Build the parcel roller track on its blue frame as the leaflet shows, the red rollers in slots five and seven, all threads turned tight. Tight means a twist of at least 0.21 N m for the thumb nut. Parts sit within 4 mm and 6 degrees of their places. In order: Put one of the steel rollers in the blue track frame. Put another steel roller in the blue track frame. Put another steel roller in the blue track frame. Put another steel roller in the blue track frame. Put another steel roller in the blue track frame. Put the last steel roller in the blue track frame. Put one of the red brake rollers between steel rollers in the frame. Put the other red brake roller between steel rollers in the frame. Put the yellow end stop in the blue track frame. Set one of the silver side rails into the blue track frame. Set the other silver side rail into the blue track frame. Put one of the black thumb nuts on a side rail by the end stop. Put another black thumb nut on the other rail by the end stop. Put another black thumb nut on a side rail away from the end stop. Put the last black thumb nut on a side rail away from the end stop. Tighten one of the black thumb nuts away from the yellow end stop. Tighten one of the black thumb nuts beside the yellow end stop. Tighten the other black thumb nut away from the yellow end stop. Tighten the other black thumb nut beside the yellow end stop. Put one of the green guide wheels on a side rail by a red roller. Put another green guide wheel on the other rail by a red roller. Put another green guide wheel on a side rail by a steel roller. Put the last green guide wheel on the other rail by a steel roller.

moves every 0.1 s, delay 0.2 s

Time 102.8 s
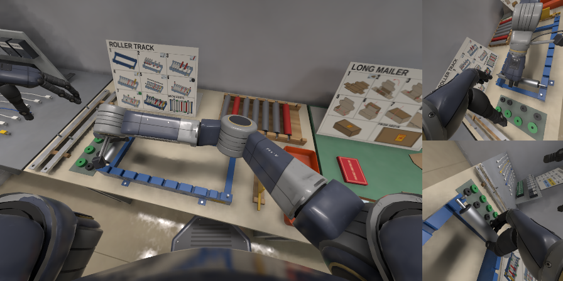C556 R410613326503593536402496520024t513527624i522567626m505567625r490543556l478542551e512576304 L383571325500600500418500443096t515512623i521394624m504394625r487393622l472396602e369562251 E500556

hold
hold
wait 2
R502498500
R503498500
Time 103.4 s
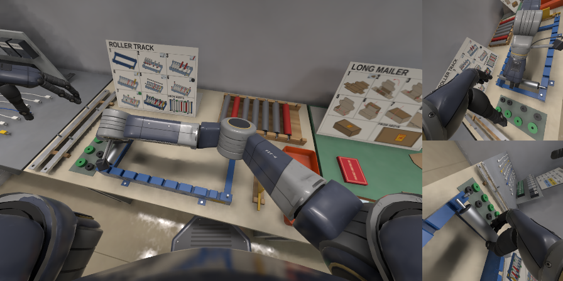C556 R409615327503593536402495520024t513527624i522567626m505567625r490543556l478542551e511578303 L383571325500600500418500443096t515512623i521394624m504394625r487393622l472396602e368562251 E500556

Rt506542480
hold
hold
R500502497500499500500
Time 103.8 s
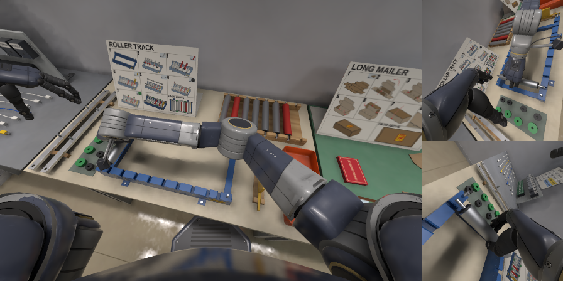C556 R410615327503593536402495520024t513527624i522567626m505567625r490543556l478542551e512578303 L383571325500600500418500443096t515512623i521394624m504394625r487393622l472396602e368562251 E500556

R500505497500498500500
R501509497500498500500
R501512499
R501513499
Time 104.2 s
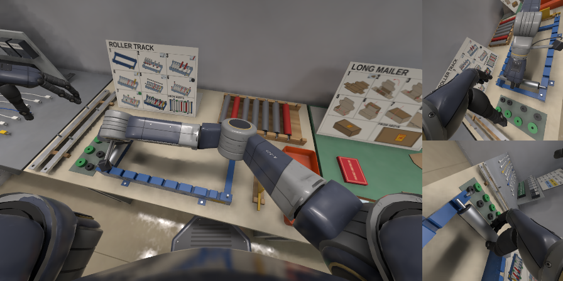C556 R409617326502593536402495518024t513527624i522567626m505567625r490543556l478542551e512578303 L383571325500600500418500443096t515512623i521394624m504394625r487393622l472396602e368562251 E500556

R501511499
R501506499
hold
hold
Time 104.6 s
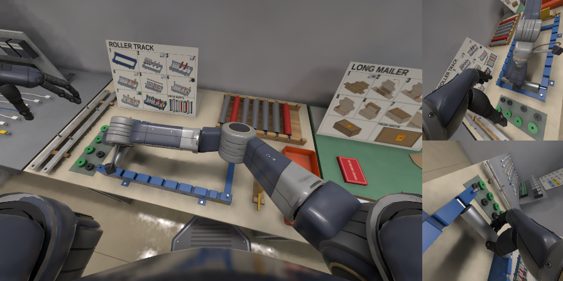C556 R409623326502593536402495518024t513527624i522567626m505567625r490543556l478542551e512581302 L383571325500600500418500443096t515512623i521394624m504394625r487393622l472396602e368562251 E500556

Rt503523493i500487496m501490497
Rt500499500i500499500m500499500
Rt500498500i500501500m500501500
R501497498t500498500i499503500m499503500
R502486499t500498500i499504500m499504500
R504472500t501496500i500504500m500505500r500499502l500499501e500486506
